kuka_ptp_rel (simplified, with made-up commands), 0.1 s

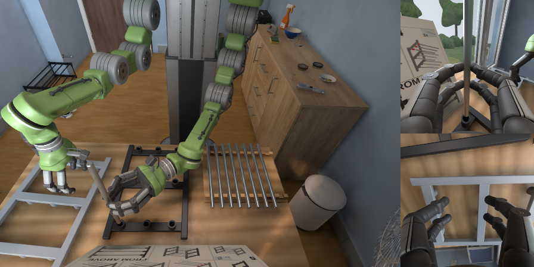R joints 15 39 50 17 49 -133 39, 640 -351 96, -1 0 -100, 100 -9 -1, 61, tips 18 -39 147, 18 39 147, -18 39 147, -18 -39 147. L joints -21 29 22 42 94 -33 13, 750 -191 154, 65 -76 0, -76 -65 0, 6, tips 18 10 146, 18 -12 146, -18 -11 146, -18 11 146. Torso joints 659. Base. Camera 1008 -4 666, -71 6 -70, 2 100 6

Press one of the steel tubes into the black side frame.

R: GRIP(61.7)
L: GRIP(0.0)
